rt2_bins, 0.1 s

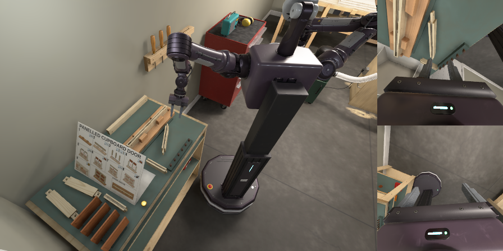R 431 -276 328, 0 0 -100, 0 -100 0, 110. L 40 488 197, -41 15 -90, -4 -99 -15, 40. Base. Camera -758 454 1050, 64 -4 -76, 0 -100 5

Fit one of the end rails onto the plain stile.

0 128 128 128 128 128 128 0 125 129 120 124 127 121 163 128 128 128
